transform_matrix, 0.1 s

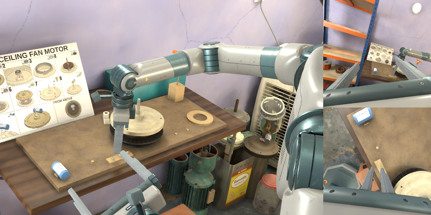R 632 -223 79, 4 0 -100, 40 -92 2, 22. L 503 203 306, 77 -63 -8, -54 -72 43, 128. Base. Camera 190 914 920, 23 -85 -48, -95 -31 10
right matrix: 0.915 0.401 0.035 0.632 0.402 -0.916 -0.003 -0.223 0.031 0.017 -0.999 0.079; gripper: 0.022
left matrix: 0.327 -0.544 0.772 0.503 0.289 -0.721 -0.630 0.203 0.900 0.429 -0.079 0.306; gripper: 0.128
base: 0.000 0.000 0.000

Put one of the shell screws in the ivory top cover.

right matrix: 0.890 0.455 -0.002 0.647 0.455 -0.890 0.001 -0.226 -0.001 -0.002 -1.000 0.060
left matrix: 0.326 -0.546 0.772 0.502 0.289 -0.720 -0.631 0.203 0.900 0.428 -0.077 0.306
